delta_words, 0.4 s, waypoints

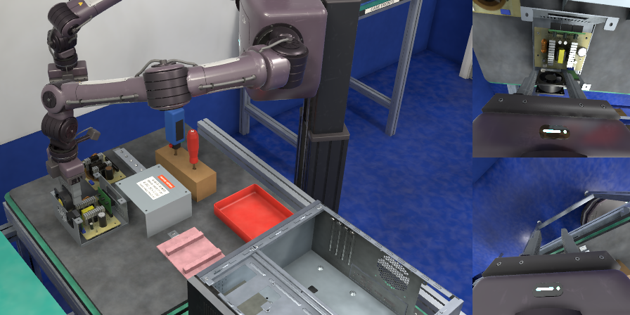R -482 1066 1673, 1 100 1, 98 -1 21, 41. L -404 1080 1252, -2 100 1, 62 2 -78, 59. Base. Camera 1183, 1 61 79, 100 -2 0

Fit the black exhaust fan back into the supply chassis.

R right 0 tipaway 0 L down 25 tipright 1 close 9 B500500500
